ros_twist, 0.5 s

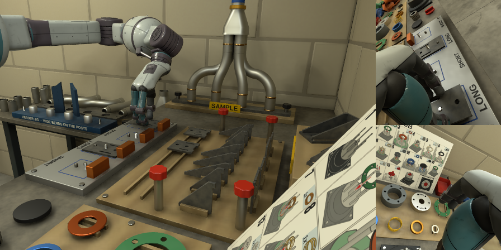R 672 -297 322, 0 0 -100, 93 -36 0, 119, tips 21 -14 152, 30 130 154, 6 130 155. L 626 337 39, -1 0 -100, -10 99 0, 38, tips 21 -30 154, 30 -85 155, 6 -91 155. Base. Camera 1069 -352 295, -38 87 -33, 91 40 2

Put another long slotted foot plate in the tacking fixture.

right_twist: {linear: {x: 0.000, y: 0.000, z: 0.000}, angular: {x: 0.00, y: 0.00, z: 0.00}}
right_gripper: {position: 0.119}
right_thumb: {thumb_x: 0.000, thumb_y: 0.000, thumb_z: 0.000}
right_index: {index_x: 0.000, index_y: 0.000, index_z: 0.000}
right_middle: {middle_x: 0.000, middle_y: 0.000, middle_z: 0.000}
left_twist: {linear: {x: 0.000, y: 0.000, z: -0.017}, angular: {x: 0.00, y: 0.00, z: 0.00}}
left_gripper: {position: 0.023}
left_thumb: {thumb_x: 0.000, thumb_y: 0.018, thumb_z: 0.002}
left_index: {index_x: 0.001, index_y: -0.016, index_z: 0.001}
left_middle: {middle_x: 0.000, middle_y: -0.005, middle_z: 0.000}
cmd_vel: {linear: {x: 0.000, y: 0.000}, angular: {z: 0.000}}
